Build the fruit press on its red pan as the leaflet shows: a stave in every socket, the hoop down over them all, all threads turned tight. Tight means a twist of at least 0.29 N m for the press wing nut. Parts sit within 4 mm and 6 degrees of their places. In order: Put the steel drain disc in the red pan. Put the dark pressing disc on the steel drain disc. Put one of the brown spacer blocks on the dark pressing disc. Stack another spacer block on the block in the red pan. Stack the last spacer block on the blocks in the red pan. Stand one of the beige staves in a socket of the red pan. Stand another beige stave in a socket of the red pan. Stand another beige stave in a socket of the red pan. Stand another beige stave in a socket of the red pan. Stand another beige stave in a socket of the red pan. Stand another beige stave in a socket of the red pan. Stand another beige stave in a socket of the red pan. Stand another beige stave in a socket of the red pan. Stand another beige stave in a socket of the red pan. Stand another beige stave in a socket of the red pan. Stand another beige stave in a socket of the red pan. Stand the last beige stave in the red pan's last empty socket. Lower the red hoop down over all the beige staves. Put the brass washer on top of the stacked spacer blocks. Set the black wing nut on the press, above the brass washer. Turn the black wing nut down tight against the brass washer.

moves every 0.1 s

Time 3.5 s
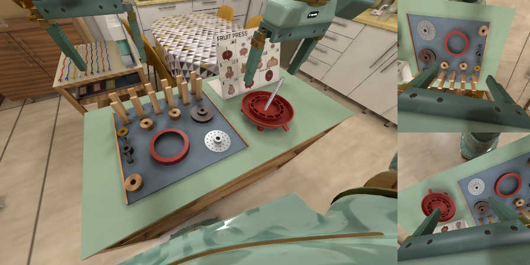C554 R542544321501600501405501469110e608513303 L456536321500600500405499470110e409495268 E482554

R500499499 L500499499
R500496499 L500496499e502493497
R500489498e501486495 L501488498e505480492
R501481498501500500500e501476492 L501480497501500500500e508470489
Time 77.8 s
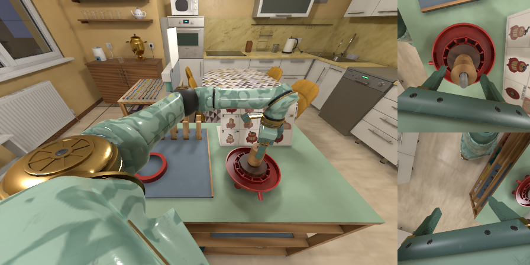C540 R604549226501600499436501577110e607516156 L561598339500600500540500591079e489548345 E550540

L486474514500497500500
L475483524500495500500
L466495532500493500460
L463503535500493500460
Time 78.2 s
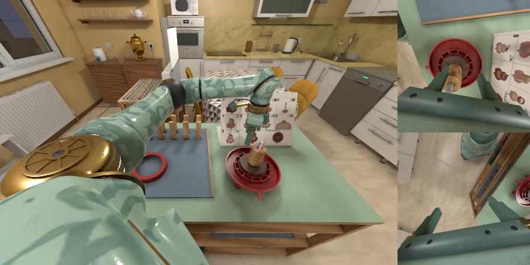C540 R604549226501600499436501577110e608516156 L550592351501600500532500595050e479544349 E550540

L463506535500493500465
L463507535500493501500
L463507536500493501500
L463507536500493500500
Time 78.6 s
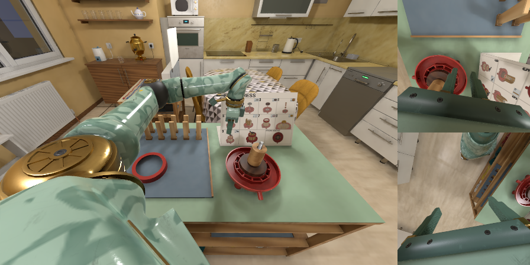C540 R604549226501600500436501577110e607516156 L534595367500600499522501597030e464545351 E550540

L463507535501493500500
L463507535501493500500
L463507535500493500500
L463507535500492501500
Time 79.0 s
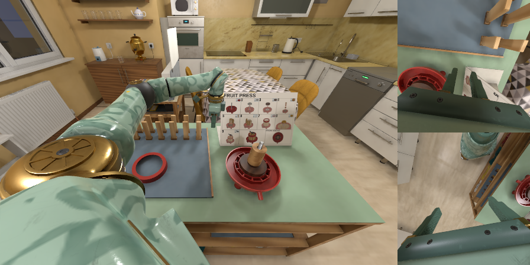C540 R604549226501600500436501577110e608516156 L518599383500600499511501599030e453546351 E550540

L464507535501492501500
L466506532501493500500
L470505528500495500500
L479503520500496500500
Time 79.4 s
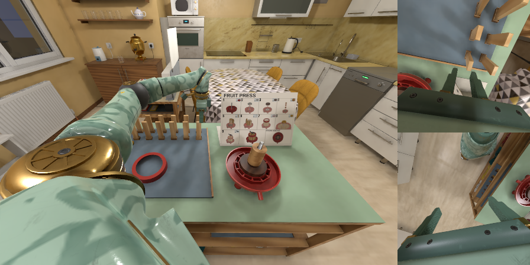C540 R604549226501600499436501577110e608516156 L504602396500600499502501600030e448546350 E550540

L488502512
L494500505501499500500
hold
hold
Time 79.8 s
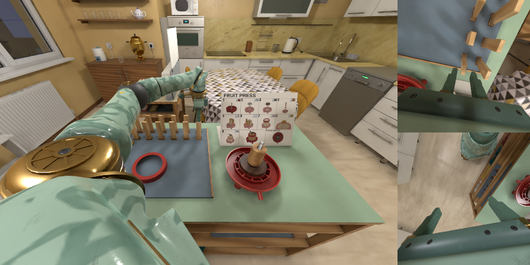C540 R604549226501600499436501577110e608516156 L502602399500600500500500600030e447546350 E550540

hold
hold
hold
L501500499
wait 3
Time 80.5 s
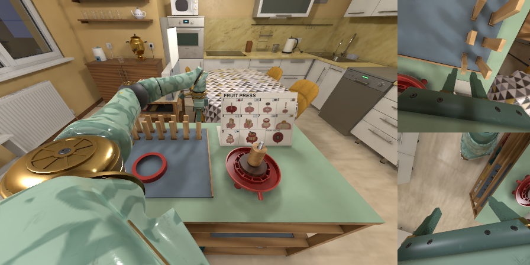C540 R604549226501600499436501577110e608516156 L502602398500600500500500600030e448546350 E550540

L500505500500501500500
L499511500
L499517500500501500500
L499521500
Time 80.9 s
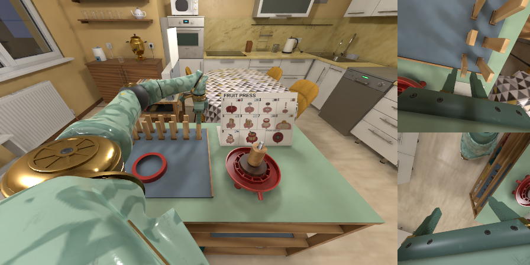C540 R604549226501600499436501577110e608516156 L502607398500600500502500600030e448548350 E550540

L500518500
L500512499
L500505499
hold
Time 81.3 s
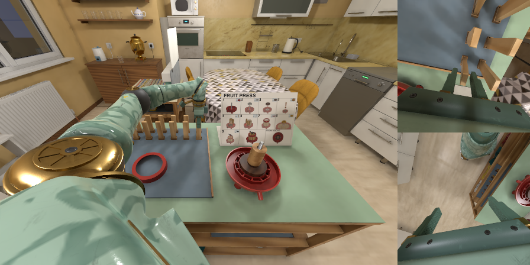C540 R604549226501600499436501577110e608516156 L502613398500600500502500600030e448551350 E550540

hold
L500500500500500500470
hold
hold
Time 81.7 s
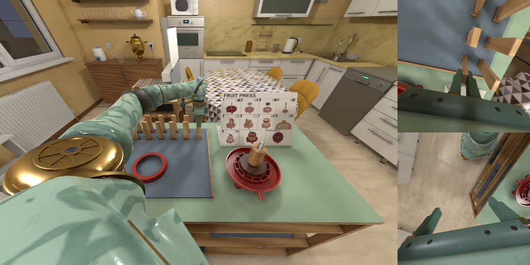C540 R604549226501600499436501577110e608516156 L502613398500600500502500600011e448551350 E550540

hold
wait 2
L499493500
L501485499
L507477495500501500500
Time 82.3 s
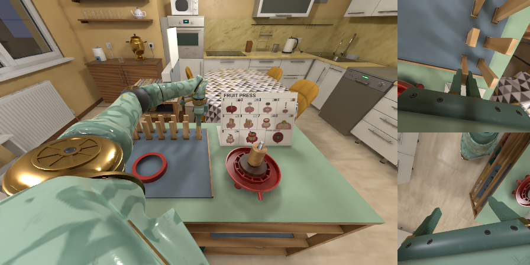C540 R604549226501600499436501577110e608516156 L502610398500600500502500600011e448549350 E550540

L514470491500503500500
L525468486500506500500
L534469481500508500500
L538470478500508500500
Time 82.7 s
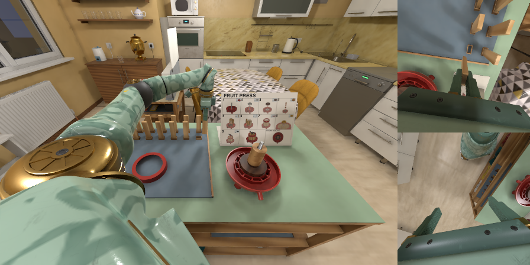C540 R604549226501600499436501577110e608516156 L512597393500600500510500600011e453545351 E550540

L540472477500508500500
L542481476500509500500
L544490475499510500500
L546498474499510500500
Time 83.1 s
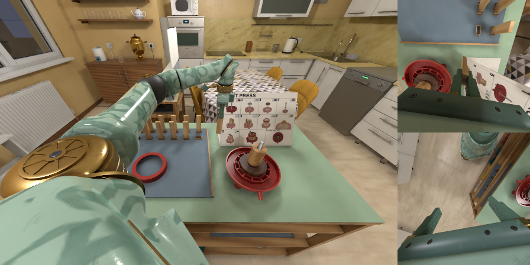C540 R604549226501600499436501577110e608516156 L531588382500600500523500597011e465541351 E550540

L546504474500510500500
L546506474501510500500
L545506474500510499500
L546506474500510499500
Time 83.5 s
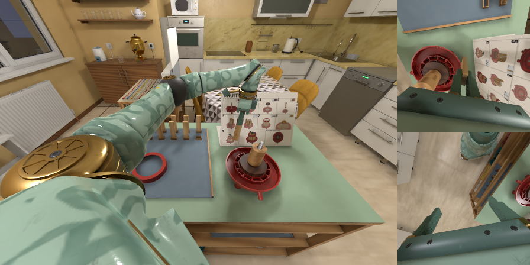C540 R604549226501600499436501577110e608516156 L551590370499600500538501592011e482542348 E550540

L545506475500510499500
L542505476501510500500
L537504478501508500500
L527502484500506499500
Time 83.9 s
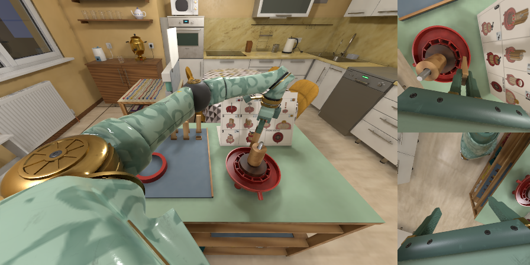C540 R604549226501600499436501577110e607516156 L569593360499600500551500586011e500542340 E550540

L516501491500504499500
L506500496
L501500499
hold
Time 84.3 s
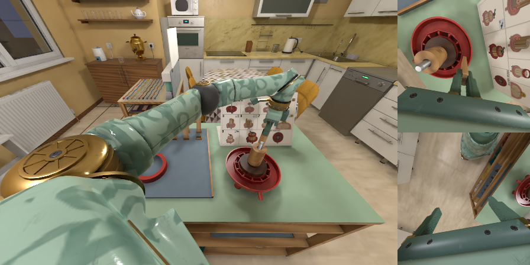C540 R604549226501600499436501577110e608516156 L574594357500600500554500584011e504542338 E550540

hold
L497503496
L495506492
L494509491
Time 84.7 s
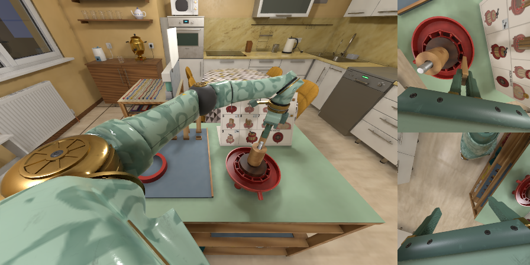C540 R604549226501600499436501577110e608516156 L573596355500600500554500584011e502543339 E550540

L494511491
L496511494
L498510497
L499511499
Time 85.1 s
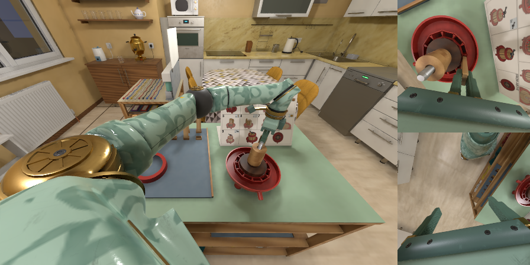C540 R604549226501600499436501577110e608516156 L571601353500600500554500584011e500547340 E550540

L500511500
L500510500
L500508499
L500505499
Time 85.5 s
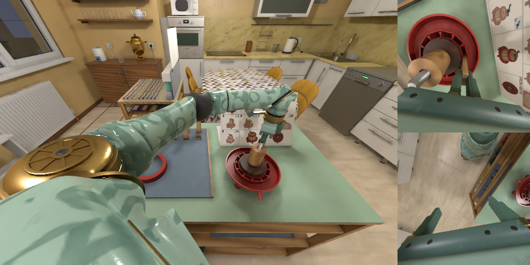C540 R604549226501600499436501577110e608516156 L571605353500600500554500584011e500549340 E550540

hold
L500501500
hold
L500501500500500500519
hold
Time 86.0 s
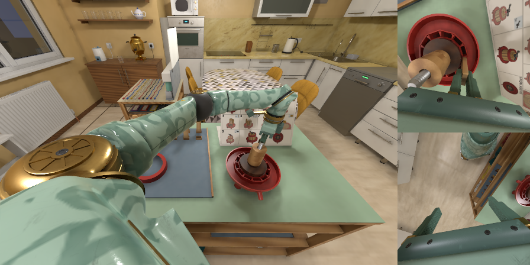C540 R604549226501600499436501577110e608516156 L571605353499600500554500584025e500549340 E550540

hold
hold
hold
hold
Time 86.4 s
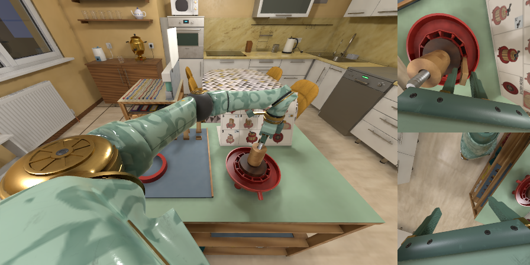C540 R604549226501600499436501577110e607516156 L571605353500600500554500584030e500549340 E550540

hold
hold
L499499500
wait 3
L499493500
L498485500
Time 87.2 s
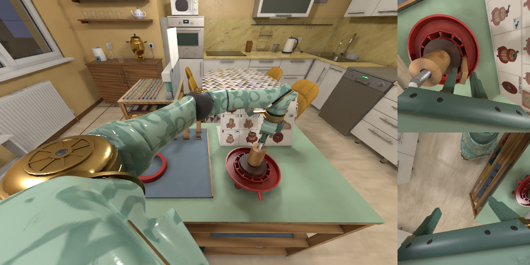C540 R604549226501600499436501577110e607516156 L571603353500600500554500584030e500549340 E550540

L492476503500499500500
L483472507500497500500
L470480515500494500500
L458494521499492500500
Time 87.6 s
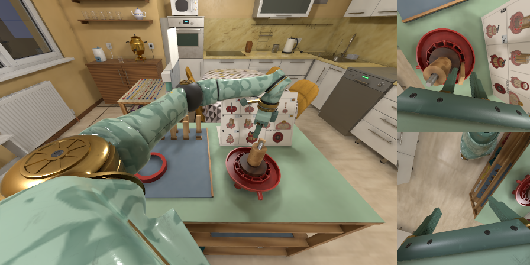C540 R604549226501600500436501577110e607516157 L561594358500600501548499588030e492544345 E550540

L452501524499491500500
L452504524500492500500
L452504523500492500500
L451504523499491500500
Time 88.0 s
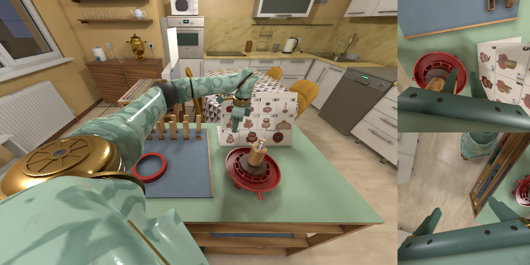C540 R604549226501600500436501577110e608516156 L540596369501600500537499593030e472545350 E550540

L451504523499491501500
L452505524500491501500
L452505524500491500500
L452504523500491500500
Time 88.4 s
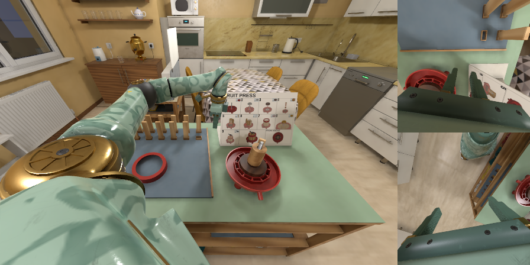C540 R604549226501600500436501577110e608516156 L519598380501600500523500597030e454546351 E550540

L452504523500491501500
L452504523500492501500
L452504524500492500500
L453504523500491500500
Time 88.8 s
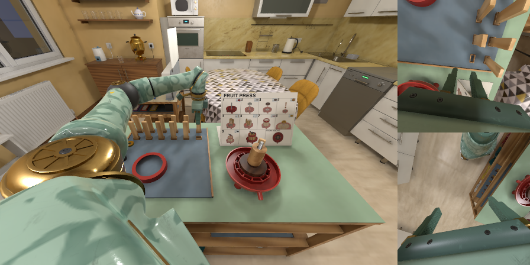C540 R604549226501600500436501577110e608516156 L498600390500600500510500599030e440545349 E550540

L456504521500492500500
L461504519500493500500
L472503514500495501500
L483502508501497501500
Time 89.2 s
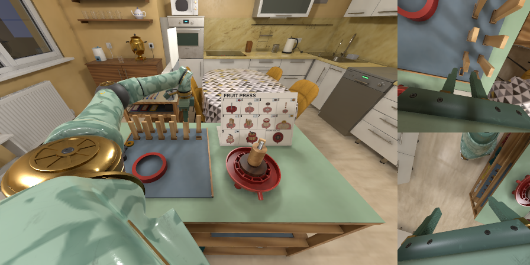C540 R604549226501600499436501577110e608516156 L484602398500600500501500600030e433545346 E550540

L492501503
L498500501
hold
hold
hold
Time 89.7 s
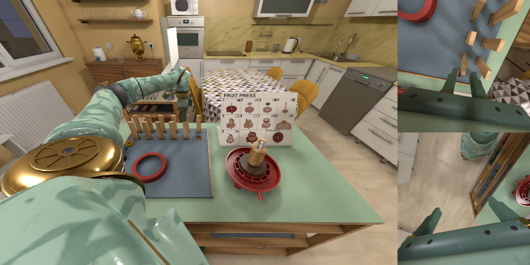C540 R604549226501600499436501577110e608516156 L483602399500600500501500600030e432545346 E550540

hold
L500505500
L500511500500501500500
L500518500
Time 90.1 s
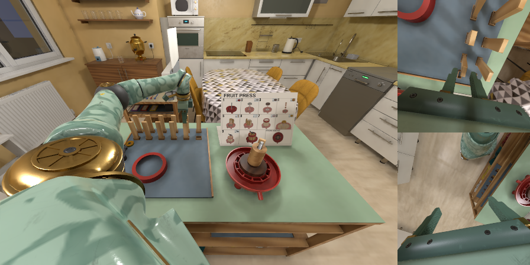C540 R604549226501600499436501577110e608516156 L483605399500600500501500600030e433546346 E550540

L500521500
L499518500
L499512500
hold
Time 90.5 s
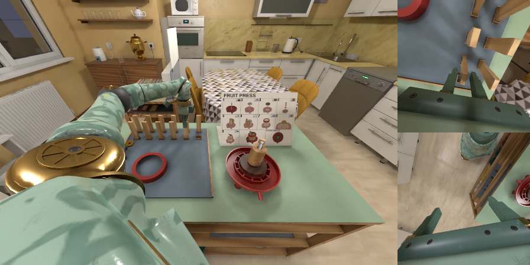C540 R604549226501600499436501577110e608516156 L483613399500600500502500600030e434548346 E550540

L500501499
hold
L499500500500500500470
hold
hold
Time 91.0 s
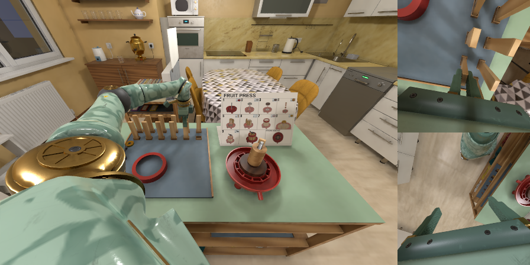C540 R604549226501600499436501577110e608516156 L483613399500600500501500600011e433548346 E550540

hold
hold
hold
L500493499
L502486499
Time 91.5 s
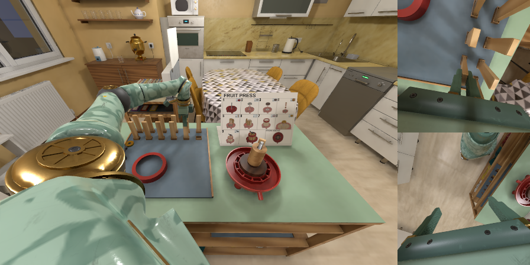C540 R604549226501600499436501577110e608516156 L483611399500600500501500600011e433548346 E550540

L509479496
L519475491
L532480484
L543487479499501500500
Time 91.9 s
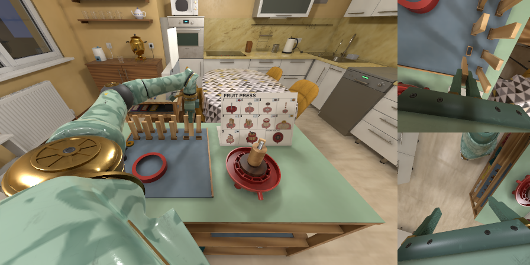C540 R604549226501600499436501577110e608516156 L494602394500600500502500600011e436546347 E550540

L548491478e525498507
L549492478e529498507
L548492477e530499506
L548492477
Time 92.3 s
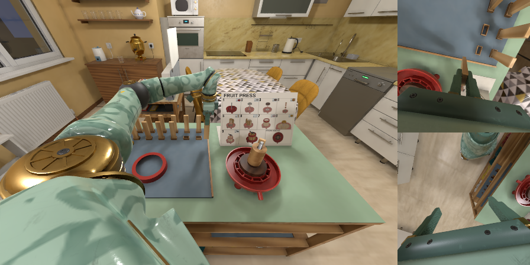C540 R604549226501600499436501577110e608515156 L515599383499600500502500600011e448546350 E550540

L548492477500501499500
L548492477
L548492478
L548492477
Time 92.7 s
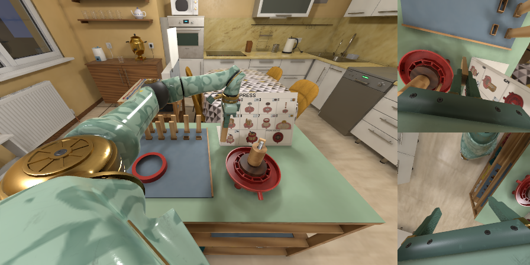C540 R604549226501600499436501577110e608516156 L536595373500600500503500600011e465545351 E550540

L548494477
L547495478501501500500
L544496479
L539498481
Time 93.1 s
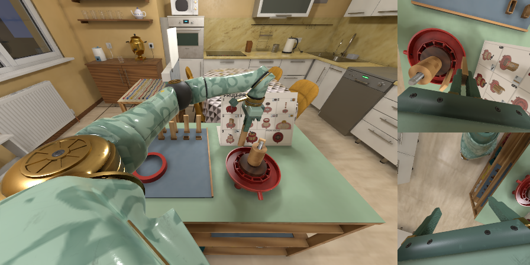C540 R604549226501600499436501577110e607516156 L556594364499600500504500600011e484544348 E550540

L528499487
L517499492
L507499496
hold
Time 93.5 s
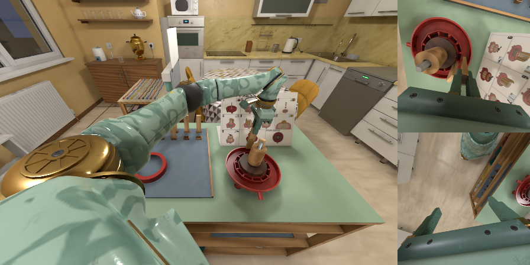C540 R604549226501600499436501577110e607516156 L563593360500600500504500600011e492544344 E550540

hold
L499503495
L499506491
L499508489
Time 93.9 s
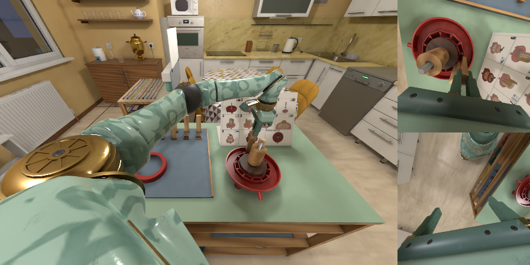C540 R604549226501600499436501577110e607516156 L562595358500600501504499600011e491545345 E550540

L499510490
L499511493
L500510497
L500510499
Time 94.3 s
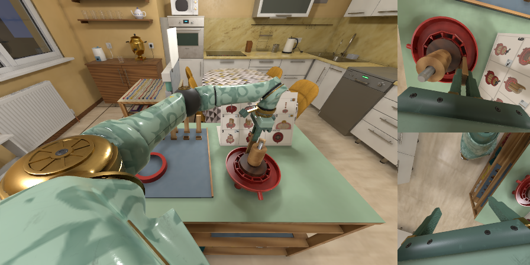C540 R604549226501600499436501577110e607516156 L562600356500600500504500600011e491548345 E550540

L500510499500500501500
L500510499
L499509500
hold
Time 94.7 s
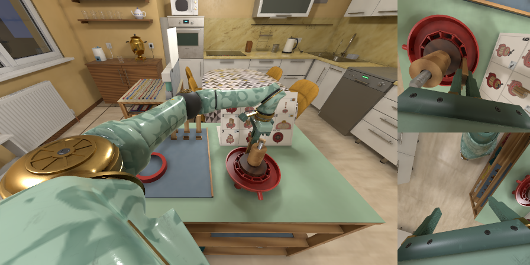C540 R604549226501600499436501577110e607516156 L562604356499600500504500600011e491550344 E550540

hold
hold
L500500499500500500519
hold
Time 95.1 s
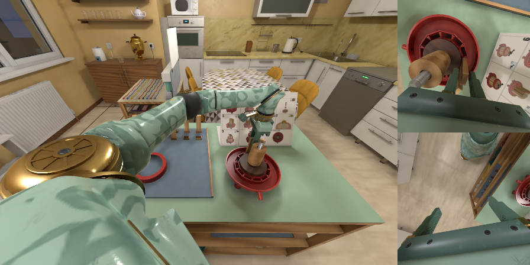C540 R604549226501600499436501577110e607516156 L562605356499600500504500600030e491551344 E550540

hold
L499499500
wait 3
L500493500
L499486501
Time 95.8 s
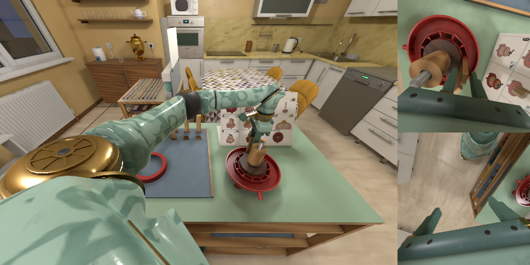C540 R604549226501600499436501577110e607516156 L562603356499600500504500600030e491550344 E550540

L493477504
L484472508
L471480517
L460492524
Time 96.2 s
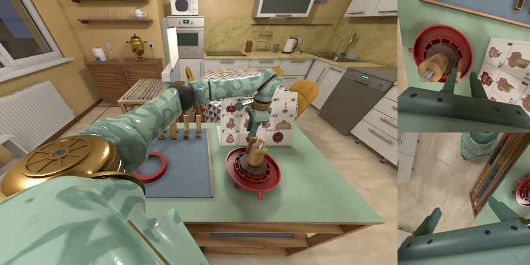C540 R604549226501600500436501577110e607516157 L555594360499600501504499600030e484545348 E550540

L455500527499499500500
L455503528
L455504528
L455503527
